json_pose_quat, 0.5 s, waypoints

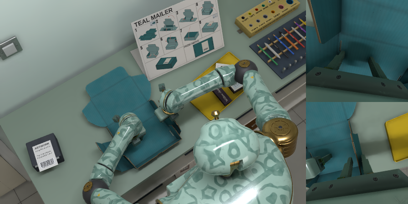R 433 -98 115, 18 -6 -98, -1 -100 6, 26. L 450 69 15, 4 0 -100, -2 -100 0, 72. Base. Camera -100 333 1570, 38 -26 -89, -57 -82 -1
{"right": {"position": [0.433, -0.098, 0.115], "rotation": [0.029, 0.995, -0.005, 0.090], "gripper": 0.026}, "left": {"position": [0.450, 0.069, 0.015], "rotation": [0.001, 1.000, -0.008, 0.020], "gripper": 0.072}, "base": [0.000, 0.000, 0.000]}

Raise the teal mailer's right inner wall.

{"right": {"position": [0.438, -0.112, 0.164], "rotation": [0.023, 0.996, 0.031, 0.083], "gripper": 0.110}, "left": {"position": [0.448, 0.070, 0.003], "rotation": [0.000, 1.000, -0.010, 0.019]}}
